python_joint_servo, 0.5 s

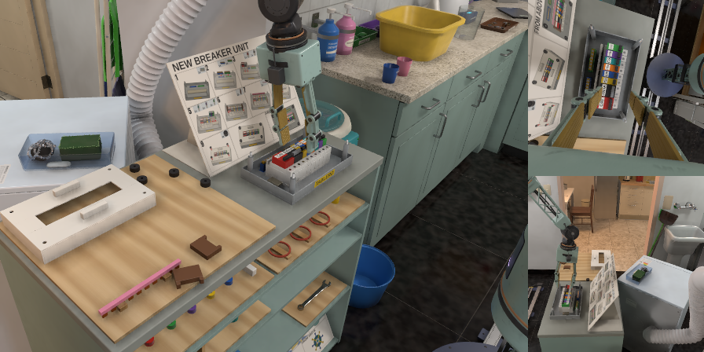R joints -20 36 110 -7 44 113, 662 199 958, -13 -14 -98, -99 -4 14, 70. Torso joints 126. Base. Camera 85 1038 1511, 52 -65 -55, -75 -65 6
arm.servo_j([-0.351, 0.627, 1.916, -0.130, 0.775, 1.968])
arm.gripper.move(0.070)
torso.move(0.126)
base.move(0.000, 0.000, 0.000)

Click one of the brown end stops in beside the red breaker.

arm.servo_j([-0.570, 0.734, 1.719, -0.219, 1.033, 2.204])
